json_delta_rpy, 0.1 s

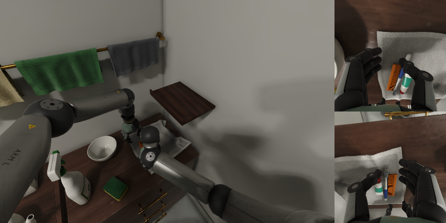R 501 18 47, 10 4 -99, -44 90 -1, 39, tips 0 -29 145, 23 28 146, 0 28 147, -23 28 147. L 668 117 48, 5 2 -100, 44 -90 1, 40, tips 0 30 145, 23 -28 146, 0 -28 147, -23 -28 147. Base. Head -8 42. Camera 139 -11 706, 73 -10 -67, -14 -99 0

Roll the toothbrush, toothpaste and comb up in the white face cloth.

{"right": {"position": {"x": 0.0, "y": 0.3, "z": -0.3}, "grip": 0.32}, "left": {"position": {"x": 0.4, "y": 0.0, "z": -0.5}}}
